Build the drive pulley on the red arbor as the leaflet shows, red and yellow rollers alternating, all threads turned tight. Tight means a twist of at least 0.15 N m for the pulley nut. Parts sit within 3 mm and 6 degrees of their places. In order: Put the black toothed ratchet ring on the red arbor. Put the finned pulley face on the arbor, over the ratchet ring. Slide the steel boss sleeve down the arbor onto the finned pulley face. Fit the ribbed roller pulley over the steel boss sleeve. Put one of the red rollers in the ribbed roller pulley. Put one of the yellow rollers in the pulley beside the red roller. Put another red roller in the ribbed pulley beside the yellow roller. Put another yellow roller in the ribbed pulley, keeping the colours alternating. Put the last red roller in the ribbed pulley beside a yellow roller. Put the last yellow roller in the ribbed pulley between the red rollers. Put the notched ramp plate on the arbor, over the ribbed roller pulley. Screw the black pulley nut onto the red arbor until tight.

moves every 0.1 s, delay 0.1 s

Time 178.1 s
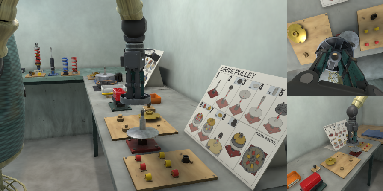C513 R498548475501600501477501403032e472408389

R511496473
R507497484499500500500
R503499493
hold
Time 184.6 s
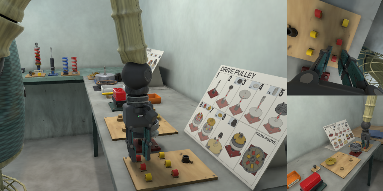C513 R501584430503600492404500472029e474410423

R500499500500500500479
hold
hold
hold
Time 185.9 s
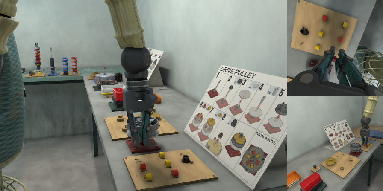C513 R502569435506600493404504472013e461401412

R507465526501499495500e468486494
R509474531502500494500
R509485533502500494500
R508497530502499494500
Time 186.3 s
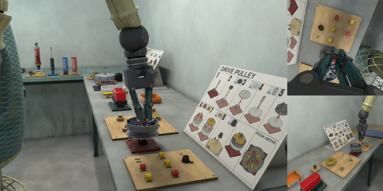C513 R505558447514599495405512471013e449396415

R506506523502499495500
R503510513
R502509506501500499500
R501505502
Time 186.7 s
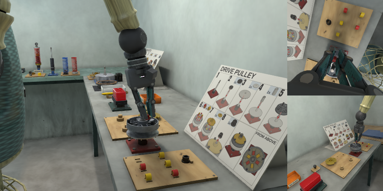C513 R507561454519598497406517471013e449398426

hold
hold
hold
hold
hold
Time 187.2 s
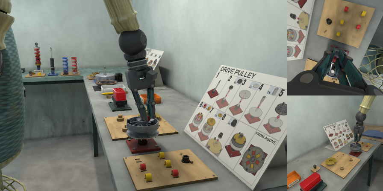C513 R507561454519598497406517471013e449398426

hold
R499502499
R498504498
R497506498
R496507499
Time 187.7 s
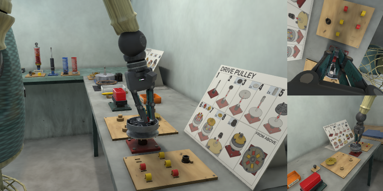C513 R506563454519598497406517471013e450399428

R496506500
R497505500
R498504499
R498503499500500501500
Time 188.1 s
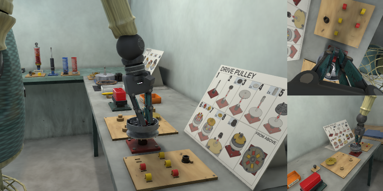C513 R505565453519598497406517471013e450399431

R500503500499501505500
R502504501497501510500e529507472
R505504501497500511500e534510468
R504504500497499510500e529510474
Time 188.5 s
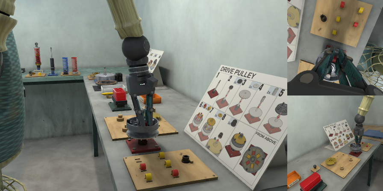C513 R506567453508600494404505471013e460402421

hold
R500500501
R500499501500500500500
hold
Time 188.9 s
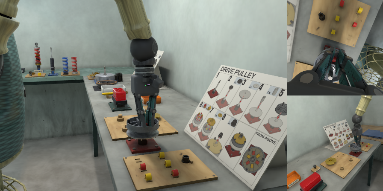C513 R506567454503600492404500470013e464404418

hold
R500500500500500500510
hold
hold
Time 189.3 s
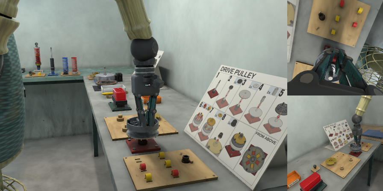C513 R506567454503600492404500470022e464404418

hold
hold
R500500500500500500493
hold
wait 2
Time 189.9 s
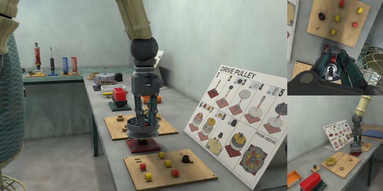C513 R506567454503600492405500470018e465404418

hold
hold
hold
R500496500
R500492499
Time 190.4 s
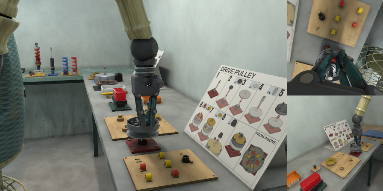C513 R506566454503600492405500470016e464403418

R502487496
R505485491
R511490484
R515499478500501500513e506502481
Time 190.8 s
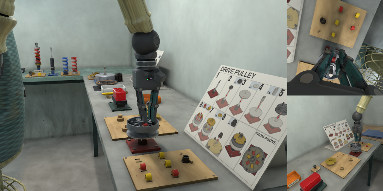C513 R509561450503600492405500470016e462401411

R518513475e517508488
R518526474499501500500e524513499
R514532478499501500500e527516507
R511531483
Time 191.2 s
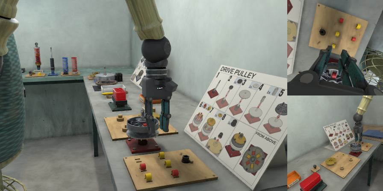C513 R516570439502600492404500472029e471407408

R507523489
R504514493
R502506497
hold
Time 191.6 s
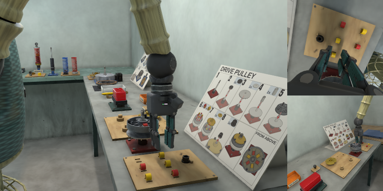C513 R519578436502600492404500472029e477411411

hold
hold
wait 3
R500502500
R500505500
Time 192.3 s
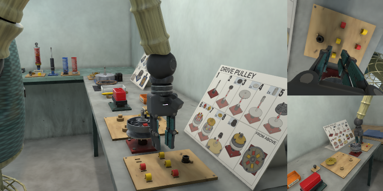C513 R519578436503600492404500472029e477411412

R500508500
R501510500
R501511500
R500510500
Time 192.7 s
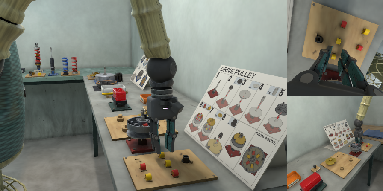C513 R519581436503600492404500472029e480413415

R500507500
R500504500
hold
hold
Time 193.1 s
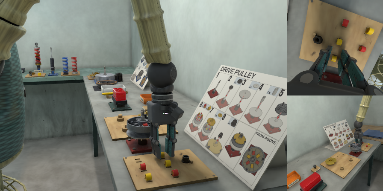C513 R519584436503600492404500472029e482415417

R500500500500500500479
hold
hold
hold
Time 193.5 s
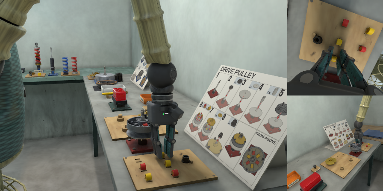C513 R519584436503600492404500472013e482415417

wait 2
R500496500
R500491500
R499484502500498500500e491491485
R499477505500494501500
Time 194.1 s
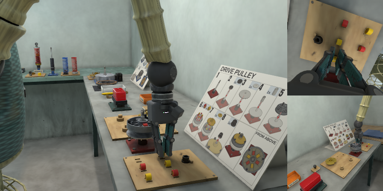C513 R519582436503600492404500472013e479412413

R498470509499489502500
R497465514499483503500
R496464519498477503500e485491469
R495466523497472504500
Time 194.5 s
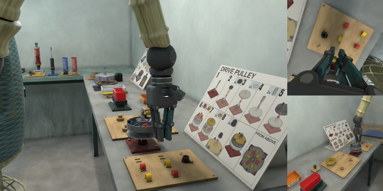C513 R517566442502600491415497448013e472407401

R495474525497469505500
R495482527496468505500e505504488
R495492527496467504500e511507499
R495500527496467503500e513508508
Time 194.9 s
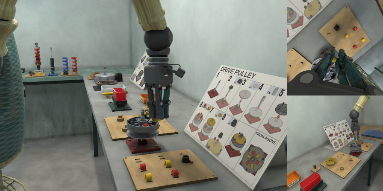C513 R515558451502599486444489418013e473408397

R496505523496473502500e513508512
R497508517497479501500e511507513
R498509510499487501500
R499507505500494500500
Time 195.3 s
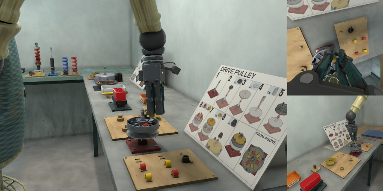C513 R514560460505598482479483404013e478411402

R499504502500498500500
hold
hold
hold
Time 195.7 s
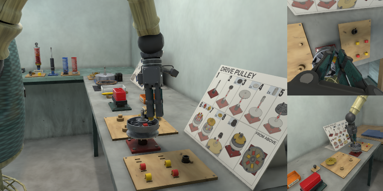C513 R513561461506598482482483403013e478411403

hold
hold
hold
R501502501
R501503503
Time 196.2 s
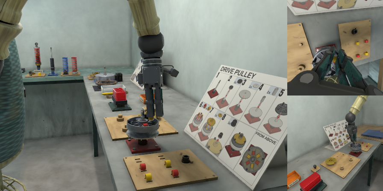C513 R513562461506598482482483403013e479411404

R501505504
R500506504
R500506503
R500505503
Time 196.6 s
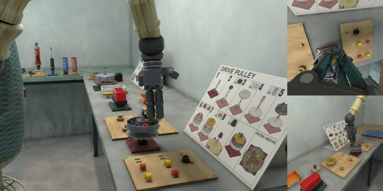C513 R514564463506598482482483403013e480412407

R501505503
R500504502
R500503500505500499500
R499502497510500498500e499499476
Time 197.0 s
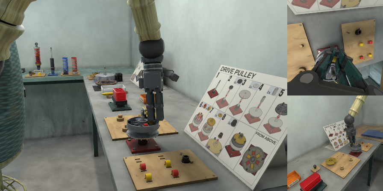C513 R514566463506599484482485403013e481413407

R499503495512501497500
R499503495510501498500
R499501499506501499500
hold
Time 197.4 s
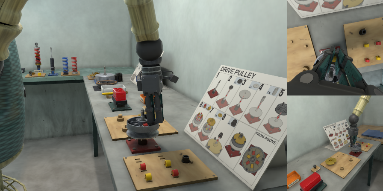C513 R513567462509600499480500402013e480412398

hold
R500500500500500500510
R500500500
hold
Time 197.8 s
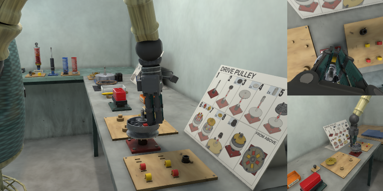C513 R513567462509600499480501402023e480412398

hold
hold
R500500500500500500490
R500500500500500500490
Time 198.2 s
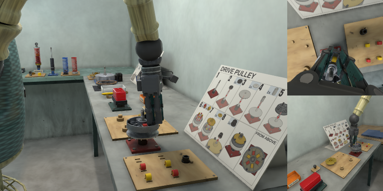C513 R513567462508600499480501402018e480412398

R500500499500500500493
hold
R500501500
hold
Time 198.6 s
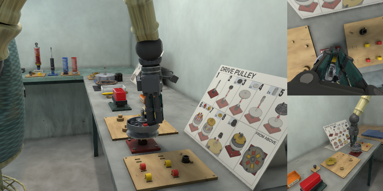C513 R513567462508600499480501402016e480412397

hold
hold
hold
hold
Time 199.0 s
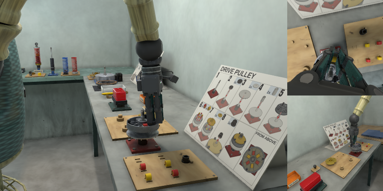C513 R513567462508600499480501402016e480412397

hold
hold
hold
R500497500
R500492500
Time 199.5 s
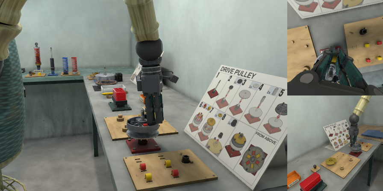C513 R513567462508600499480501402016e480412397

R500484499500498500500e494496485
R499478497500495500500e492496475
R498478492500488500500e493499465
R496482487499480500513e496505457
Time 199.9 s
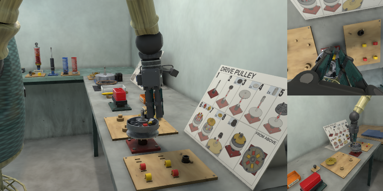C513 R513559461509600500486501401016e477411387

R494491482499472500500e501512450
R493499477500465500500e505520445
R493507474500462500500e509525444
R493512474499461500500e510529447
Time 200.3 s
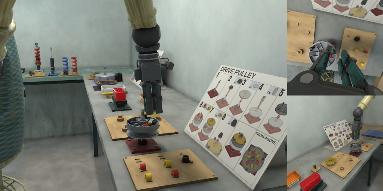C513 R511556452509600504531501405029e479419363

R492515474499459501500e509533449
R491516474499459501500e507535450
R492518473499460500500e505536453
R491520474500460500500e503537456
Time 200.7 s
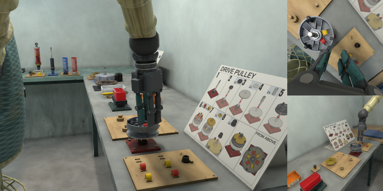C513 R508562440505600508580500441029e482434341

R492522475500460500500e502537459
R492524474499460500500e502536464
R492523476499464500500e500532471
R493519480499469500500e498525477
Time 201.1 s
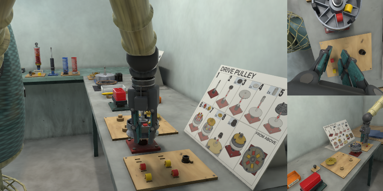C513 R504574428500600510600500502029e483450324

R495512487499478500500e499517486
R497507492499486500500
R499504496
hold
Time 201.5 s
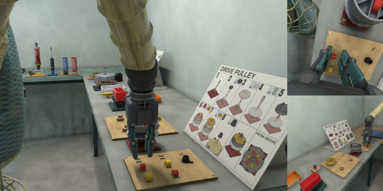C513 R503578423498600509597499526029e482456319

hold
R500500500500500500500
R500500500
hold
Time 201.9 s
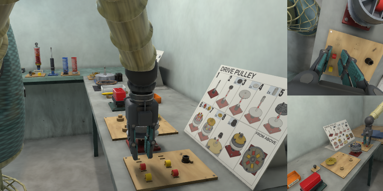C513 R503578423498600509597499526029e482456319

hold
R500502501500499500500
R500504501
R500507500500499500500
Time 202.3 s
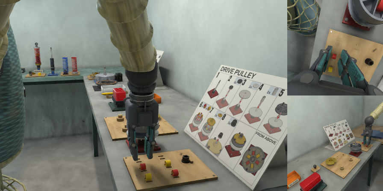C513 R503579424498600509596499527029e483456320

R500510500500498500500
R500511501
R501510501e507506503
R501507500e504505501
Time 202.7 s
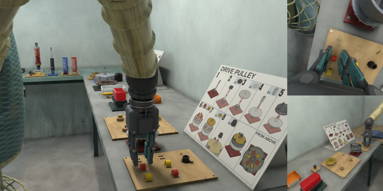C513 R503583424498600509596500528029e486457321

R500505500e503503501
Re501501501
hold
R500499500500499500479
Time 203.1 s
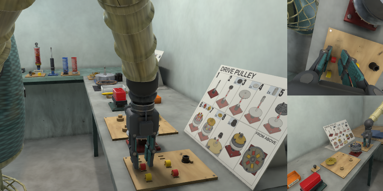C513 R503584424498600509596500528029e486458322

hold
R500500500
hold
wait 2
R499496500
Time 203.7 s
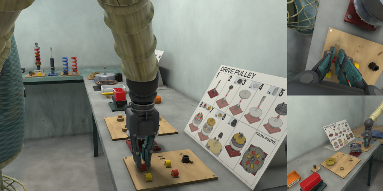C513 R503584424498600509596499529013e486458322

R499491500500501500500
R500484503500502500500e494493500
R501478508499504501500e495490502
R503472516499509502500e498485510
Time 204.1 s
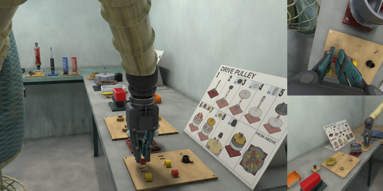C513 R503576426498600508597500524013e484455321

R503469524500514503500e501480518
R504468531500518503500e505475526
R505469536500520503500
R506470539501522504500
